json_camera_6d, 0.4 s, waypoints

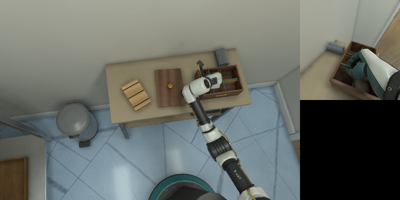R 319 -129 1267, -6 -18 98, 99 -17 3, 0, tips 16 40 124, 22 56 124, 4 56 124, -10 40 66, -21 39 60. Base. Camera 2083, 3 -30 -95
{"arm": {"position": [0.319, -0.129, 1.267], "rotation": [-0.159, -0.969, -0.189, 0.986, -0.167, 0.028], "gripper": 0.000, "thumb": [0.016, 0.040, 0.124], "index": [0.022, 0.056, 0.124], "middle": [0.004, 0.056, 0.124], "ring": [-0.010, 0.040, 0.066], "little": [-0.021, 0.039, 0.060]}, "base": [0.000, 0.000, 0.000]}

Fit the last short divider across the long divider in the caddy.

{"arm": {"position": [0.319, -0.126, 1.277], "rotation": [-0.159, -0.969, -0.189, 0.985, -0.167, 0.028], "gripper": 0.000, "thumb": [0.016, 0.046, 0.122], "index": [0.021, 0.054, 0.123], "middle": [0.004, 0.053, 0.123], "ring": [-0.010, 0.040, 0.066], "little": [-0.021, 0.039, 0.060]}, "base": [0.000, 0.000, 0.000]}
